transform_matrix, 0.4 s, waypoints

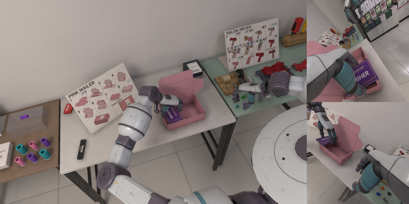R 569 -286 1062, -4 17 -98, 97 23 0, 41, tips 21 27 154, 30 89 155, 5 89 154. L 716 70 987, 6 1 -100, -8 100 1, 81, tips 21 -7 154, 29 -108 155, 6 -108 155. Base. Camera -27 309 2029, 63 -12 -77, -31 -94 -11
right matrix: -0.227 0.973 -0.040 0.569 0.958 0.230 0.173 -0.286 0.178 0.001 -0.984 1.062; gripper: 0.041; thumb: 0.021 0.027 0.154; index: 0.030 0.089 0.155; middle: 0.005 0.089 0.154
left matrix: -0.995 -0.078 0.062 0.716 -0.077 0.997 0.013 0.070 -0.062 0.008 -0.998 0.987; gripper: 0.081; thumb: 0.021 -0.007 0.154; index: 0.029 -0.108 0.155; middle: 0.006 -0.108 0.155
base: 0.000 0.000 0.000

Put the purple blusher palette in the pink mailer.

right matrix: -0.227 0.973 -0.040 0.569 0.957 0.230 0.175 -0.286 0.180 0.002 -0.984 1.062; thumb: 0.021 0.028 0.154
left matrix: -0.998 -0.017 0.062 0.737 -0.016 1.000 0.009 -0.015 -0.062 0.008 -0.998 0.976; gripper: 0.066; thumb: 0.021 -0.015 0.154; index: 0.029 -0.104 0.155; middle: 0.006 -0.103 0.154
